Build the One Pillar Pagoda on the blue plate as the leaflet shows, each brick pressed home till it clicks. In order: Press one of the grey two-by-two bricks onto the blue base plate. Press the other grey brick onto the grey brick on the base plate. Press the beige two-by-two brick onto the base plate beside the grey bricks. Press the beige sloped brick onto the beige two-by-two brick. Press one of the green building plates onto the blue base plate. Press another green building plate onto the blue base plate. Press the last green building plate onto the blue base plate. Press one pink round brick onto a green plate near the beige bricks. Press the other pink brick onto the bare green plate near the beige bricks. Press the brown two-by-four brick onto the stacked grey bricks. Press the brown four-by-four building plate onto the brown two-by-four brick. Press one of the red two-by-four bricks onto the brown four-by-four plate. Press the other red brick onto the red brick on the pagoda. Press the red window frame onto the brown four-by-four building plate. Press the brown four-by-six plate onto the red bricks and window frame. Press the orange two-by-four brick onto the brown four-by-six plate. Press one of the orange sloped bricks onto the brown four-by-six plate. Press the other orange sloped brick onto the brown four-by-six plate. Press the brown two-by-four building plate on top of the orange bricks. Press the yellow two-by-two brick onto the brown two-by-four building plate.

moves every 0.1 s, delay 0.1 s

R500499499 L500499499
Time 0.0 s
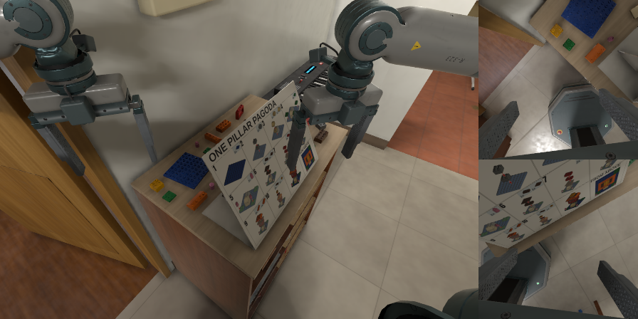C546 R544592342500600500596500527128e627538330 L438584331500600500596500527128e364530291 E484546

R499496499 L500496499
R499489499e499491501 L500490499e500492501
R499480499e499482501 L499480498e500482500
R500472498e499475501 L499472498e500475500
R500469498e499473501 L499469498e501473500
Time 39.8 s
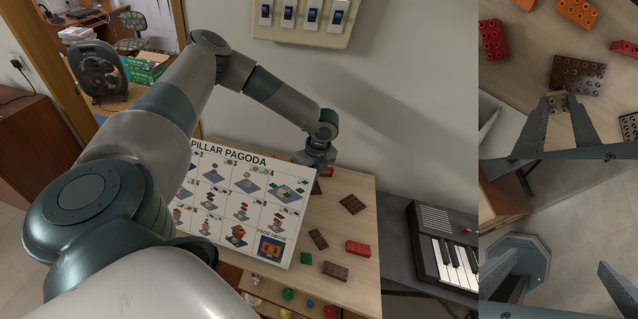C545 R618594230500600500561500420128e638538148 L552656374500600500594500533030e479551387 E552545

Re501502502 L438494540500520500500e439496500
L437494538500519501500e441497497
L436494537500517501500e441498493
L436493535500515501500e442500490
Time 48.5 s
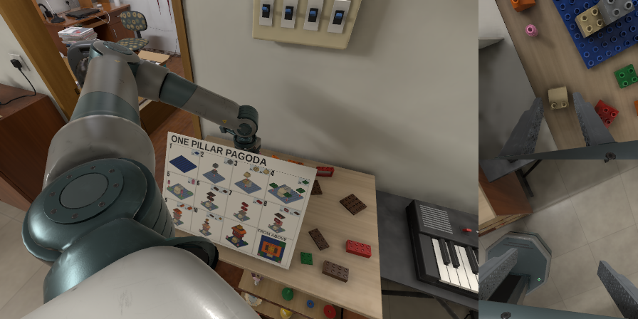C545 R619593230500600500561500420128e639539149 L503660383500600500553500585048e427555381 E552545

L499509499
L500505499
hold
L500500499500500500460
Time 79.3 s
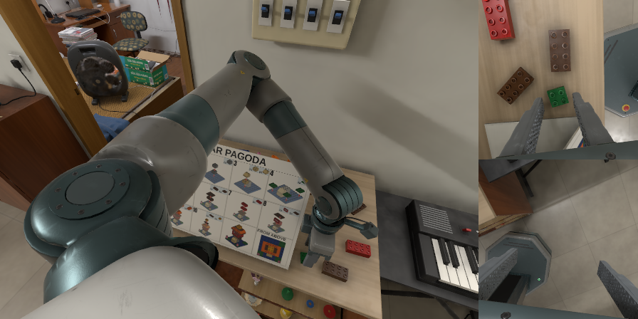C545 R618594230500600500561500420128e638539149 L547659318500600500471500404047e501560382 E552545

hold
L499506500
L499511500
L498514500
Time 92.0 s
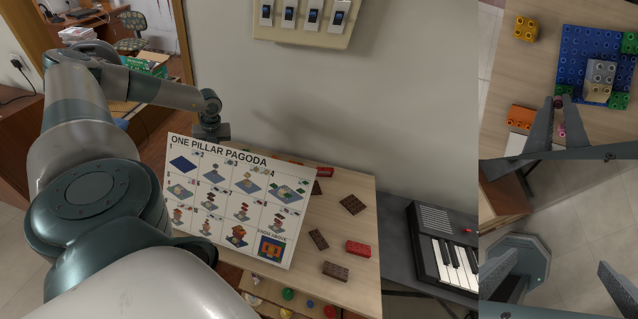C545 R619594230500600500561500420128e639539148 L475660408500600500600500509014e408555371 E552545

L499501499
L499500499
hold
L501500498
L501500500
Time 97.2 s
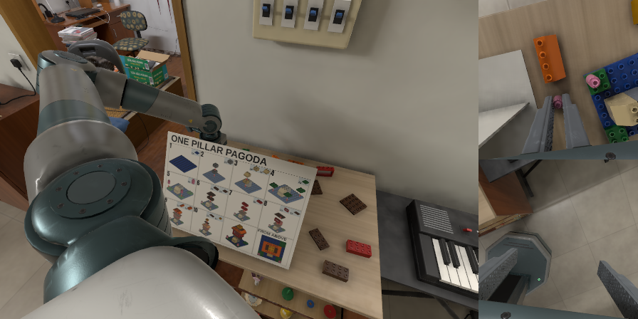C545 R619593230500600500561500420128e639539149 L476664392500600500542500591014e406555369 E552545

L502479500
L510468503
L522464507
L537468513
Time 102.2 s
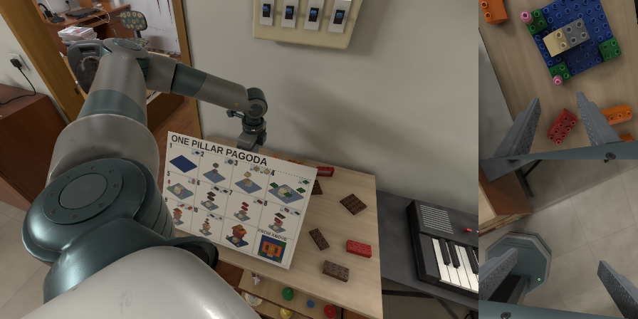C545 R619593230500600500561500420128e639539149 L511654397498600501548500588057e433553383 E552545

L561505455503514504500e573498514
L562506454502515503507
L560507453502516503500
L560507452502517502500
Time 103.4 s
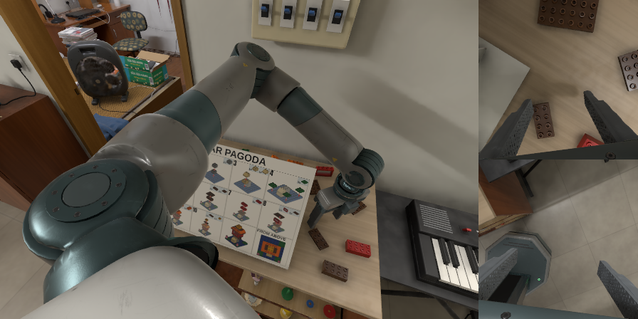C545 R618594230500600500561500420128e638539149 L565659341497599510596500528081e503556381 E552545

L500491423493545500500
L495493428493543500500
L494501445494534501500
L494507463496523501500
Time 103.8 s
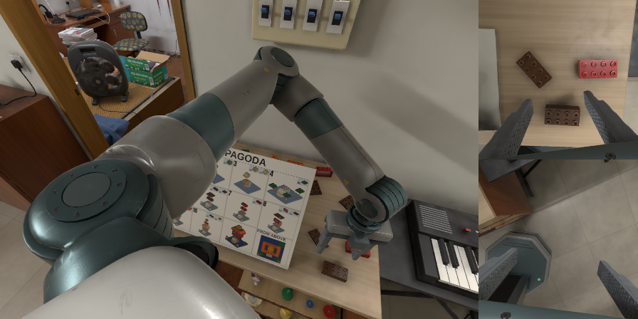C545 R618594230500600500561500420128e638539149 L565656315500600503597500476081e515556376 E552545

L496508482
L497505493498504500500e504503497
hold
hold
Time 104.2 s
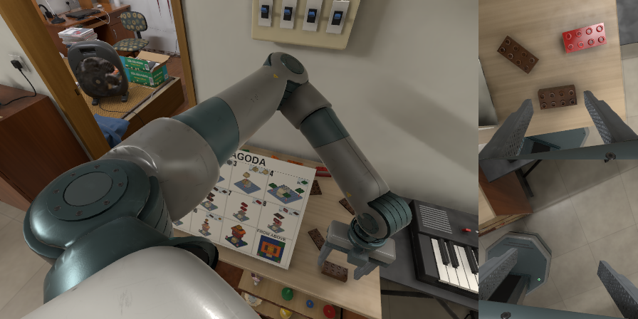C545 R618594230500600500561500420128e638539149 L564659309500600500592500462081e520558373 E552545

hold
L499499500500500500500
hold
L499503500
L498509500
L498514500
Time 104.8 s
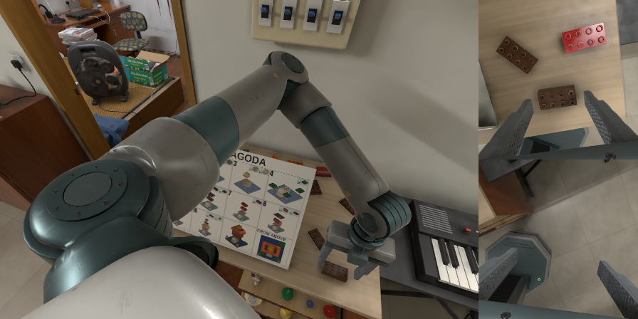C545 R618594230500600500561500420128e638539149 L564659309500600500592500462081e520557373 E552545

L499515500
L499512500
L499508500
hold
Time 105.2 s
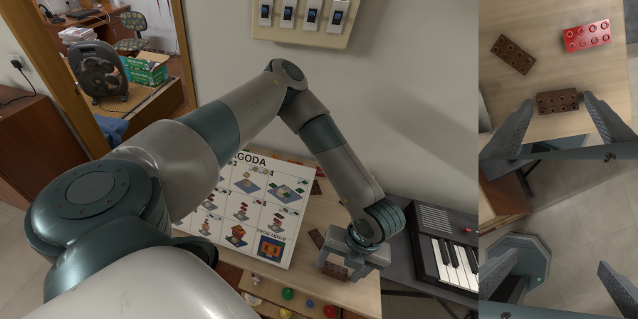C545 R618594230500600500561500420128e638539149 L564664309500600500592500461081e521561372 E552545

hold
L499500500500500500460
L498499500500500500460
L498499500500500500460
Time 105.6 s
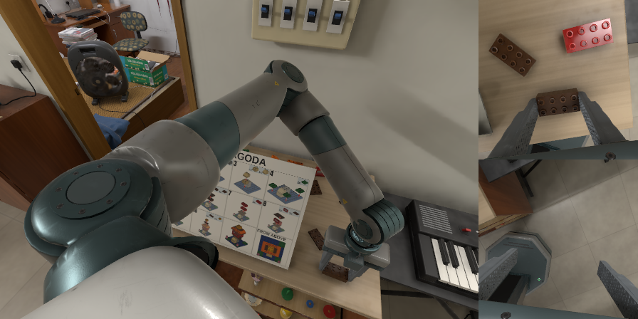C545 R618594230500600500561500420128e638539149 L564665309500600500592500462063e521562372 E552545

L498499500500500500490
L499490501500500500490
L500475503500500500490
L501456508
Re501502502 L503442516e486456510
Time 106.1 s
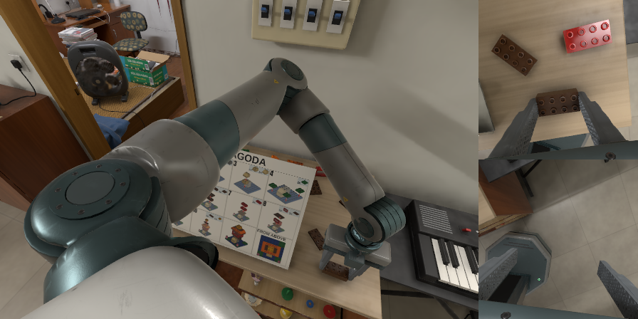C545 R618594230500600500561500420128e638539148 L564662309500600500592500462062e520560373 E552545

L505438529
L508444544500501500500
L508456556500502500500
L508469566500502500500
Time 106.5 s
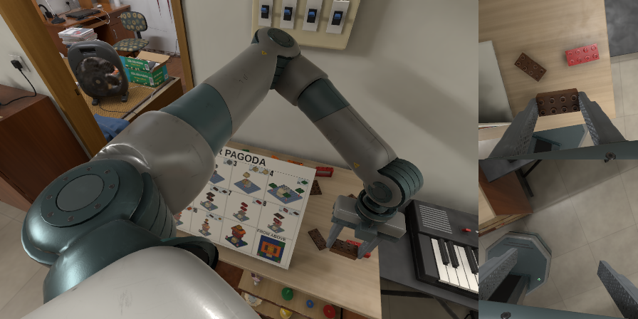C545 R618594230500600500561500420128e638539149 L566642318500600500592500461062e513545377 E552545

L503480571500502500500
L496489574501502500500e458494514
L485494573501502500500e456498513
L474498570e450501513
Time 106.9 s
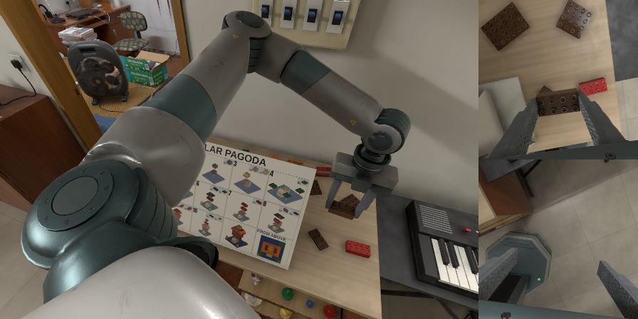C545 R618594230500600500561500420128e638539148 L568634341500600499591500459062e498540382 E552545

L463501565e446505512
L454504559e442506510
L447505553501498500500e439505507
L442505549501497500500e437507504
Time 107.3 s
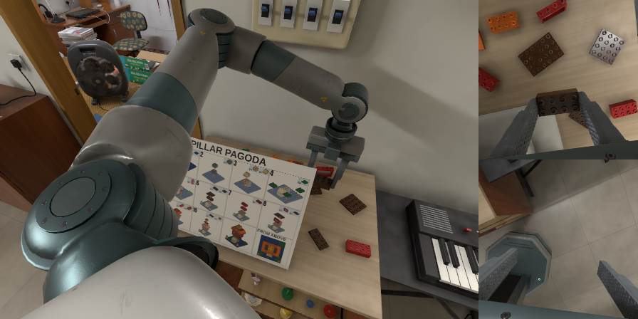C545 R618593230500600500561500420128e638539148 L558633365500600499591500458062e479540387 E552545

L439505545501495500500e435509501
L437505542500494500500e436509497
L436505540500493500500e437508493
Re500500502 L436505540500492501500e439509491
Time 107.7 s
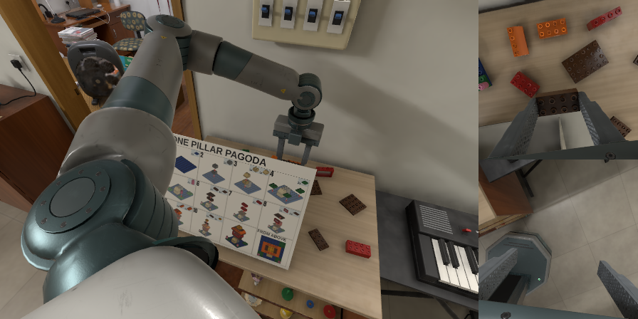C545 R618594230500600500561500420128e638539148 L537636381500600500593500462062e455544387 E552545

L437503541501492501500e443508488
L438502543501492501500
L439502545501492501500
L442502548500492500500
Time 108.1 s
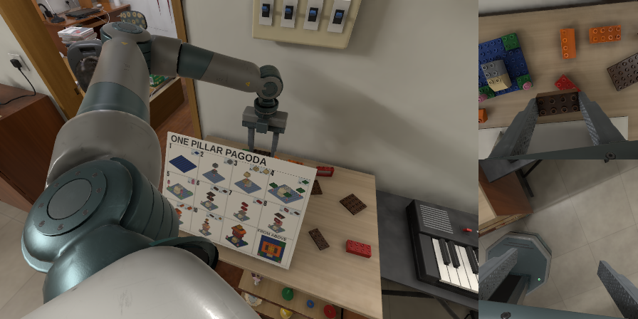C545 R619593230500600500561500420128e639538148 L515637396500600500596500471062e434546383 E552545

L447508548500493500500
L454519545501495500500
L466529534501496501500
L479534522
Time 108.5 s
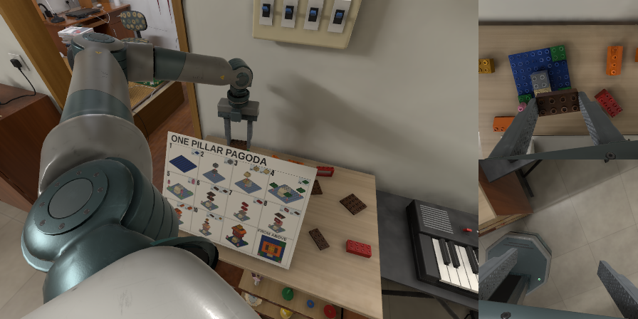C545 R619593230500600500561500420128e639539148 L497640413501600499598499479062e422550379 E552545

L490529510
hold
L499505500
hold
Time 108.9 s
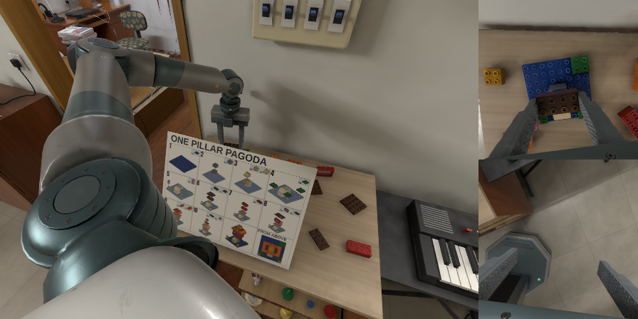C545 R619593230500600500561500420128e639538148 L491651419499600500598500481062e422552379 E552545

hold
hold
L501500498500499500500
L501501497
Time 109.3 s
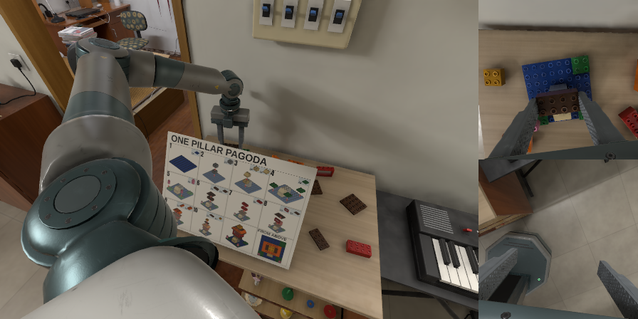C545 R619593230500600500561500420128e639538148 L491651419500600500598500481062e423552379 E552545

L500502497
L500502497
L500502498
L500502499
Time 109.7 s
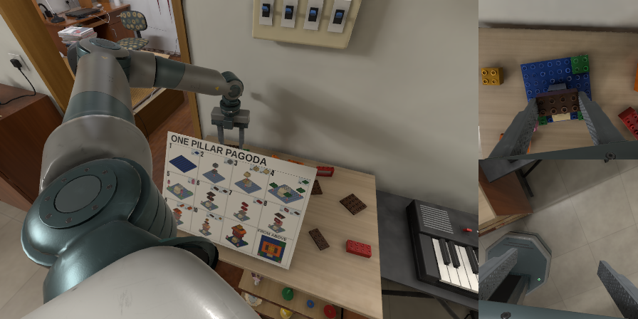C545 R619593230500600500561500420128e639538148 L491652418500600500598500482062e423552379 E552545

L499501499e502497502
L499500498
L500500498
L501500499
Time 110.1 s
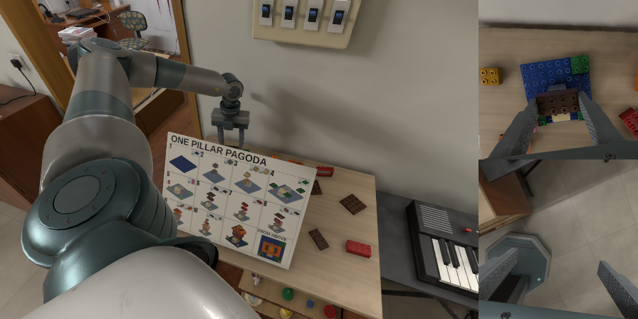C545 R619594230500600500561500420128e639539148 L491653418500600500598500482062e423552379 E552545

L500500500
L499500501
L498503500
L498506499
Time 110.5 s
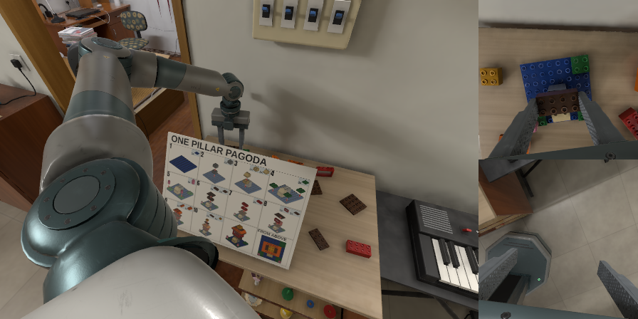C545 R619594230500600500561500420128e639539149 L491653419500600500598500482062e423552380 E552545

L498508498
L497510498
L497508498499500500500
hold
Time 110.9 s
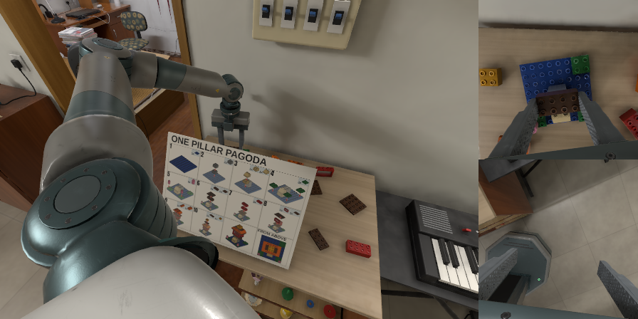C545 R619594230500600500561500420128e639539149 L491654419500600500598500482062e424552380 E552545

hold
hold
L499504499
L500500499500500500510
L500499499
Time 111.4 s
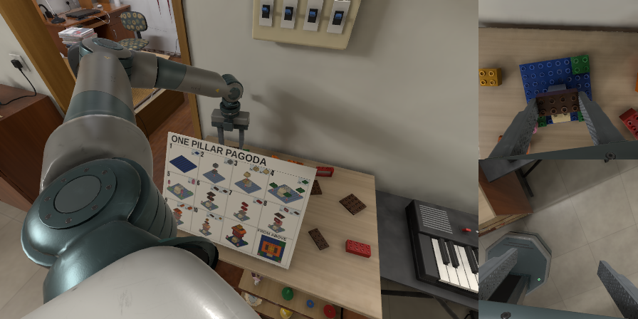C545 R619594230500600500561500420128e639539149 L491653419500600500598500482062e424552380 E552545

L501494499
L503483497
L509472493
L525469486500498500500
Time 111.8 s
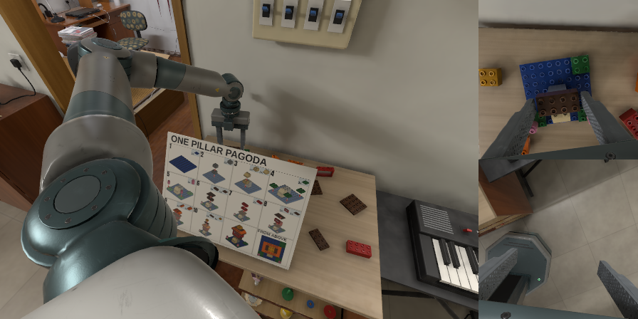C545 R619593230500600500561500420128e639539148 L492652418500600500598500482072e423552379 E552545

L541473478500495500500
L556482471500492500500e539489514
L563490467500490500500e547490516
L565496465500488500500e555490516
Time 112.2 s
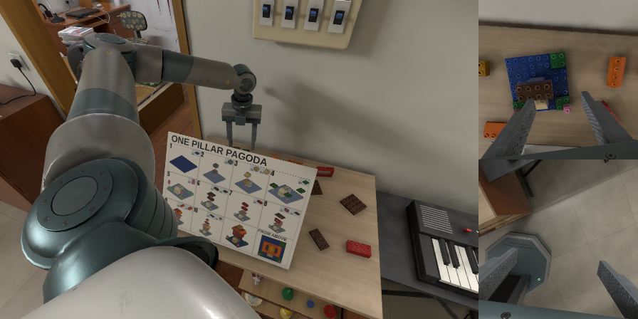C545 R619593230500600500561500420128e639539148 L504643412500600500599500487072e429549381 E552545

L566499464500486500503e558492514
L565502465500485500500
L565503465500484500500
L565504465500483499500
